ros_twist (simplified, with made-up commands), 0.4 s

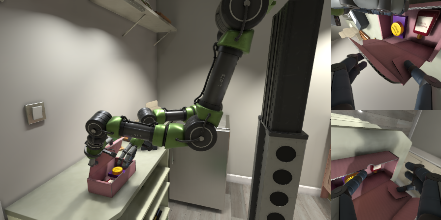R 515 155 109, 29 60 -74, -23 80 56, 85, tips 0 -52 145, 12 50 146, -12 50 147. L 603 191 171, 34 -75 -57, 25 66 -71, 83, tips 0 50 146, 12 -52 147, -12 -50 147. Base. Camera 106 833 540, 29 -93 -23, -95 -30 0

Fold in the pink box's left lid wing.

right_twist: {linear: {x: 0.000, y: 0.000, z: 0.000}, angular: {x: 0.00, y: 0.00, z: 0.00}}
right_gripper: {position: 0.106}
right_thumb: {thumb_x: 0.000, thumb_y: 0.000, thumb_z: 0.000}
right_index: {index_x: 0.000, index_y: 0.000, index_z: 0.000}
right_middle: {middle_x: 0.000, middle_y: 0.000, middle_z: 0.000}
left_twist: {linear: {x: -0.015, y: -0.004, z: -0.039}, angular: {x: 0.61, y: -0.28, z: 0.10}}
left_gripper: {position: 0.083}
left_thumb: {thumb_x: 0.000, thumb_y: 0.004, thumb_z: -0.003}
left_index: {index_x: 0.000, index_y: 0.003, index_z: 0.000}
left_middle: {middle_x: 0.000, middle_y: 0.000, middle_z: 0.000}
cmd_vel: {linear: {x: 0.000, y: 0.000}, angular: {z: 0.000}}
